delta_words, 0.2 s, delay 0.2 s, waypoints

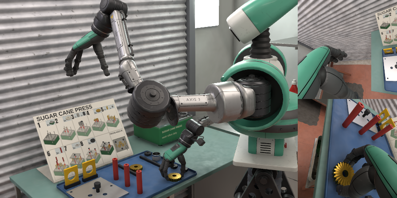R 77 719 1392, 0 100 -1, -96 0 -29, 51, tips 15 11 124, 24 77 126, 6 77 125, -10 40 66, -22 39 59. L -195 213 1127, 0 100 0, 95 0 -33, 96, tips 15 12 123, 21 -106 124, 4 -106 125, -13 -107 122, -28 -104 102. Base. Camera 739, -1 26 96, 100 4 0

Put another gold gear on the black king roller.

R up 6 close 18t501529495i499485498m499485496r500500495l502500496 L up 1 tipaway 0 B500500500
